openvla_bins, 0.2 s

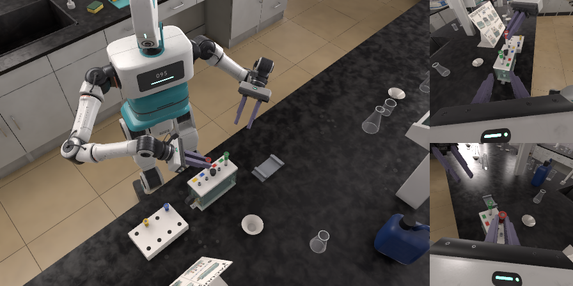R -30 77 1365, 80 25 54, 16 78 -60, 14. L 116 -80 1476, -36 93 -1, -90 -34 26, 46. Base. Camera 1357, 1 -62 -79

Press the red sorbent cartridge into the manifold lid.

152 117 143 129 124 123 0 128 128 128 128 128 128 91 128 128 128
